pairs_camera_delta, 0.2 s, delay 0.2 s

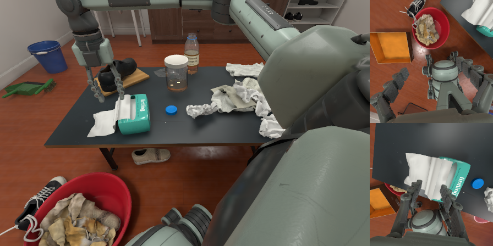R -240 -92 529, 0 71 71, 98 -15 16, 50. L -358 9 187, 0 71 71, 63 -55 55, 116. Camera 426, 0 -71 -71

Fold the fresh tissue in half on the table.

R: position x=+3 y=+8 z=+9 | L: position x=+0 y=+0 z=+0 grip=+1
